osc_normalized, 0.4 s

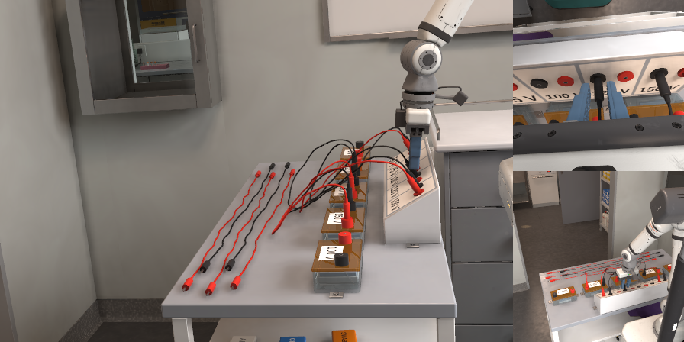R 364 101 127, 9 1 -100, -4 100 0, 22. Camera 351 1624 516, 22 -94 -25, -97 -21 -9

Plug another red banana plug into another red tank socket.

[-0.006, -0.012, 0.155, 0.000, 0.013, 0.014, 0.61]
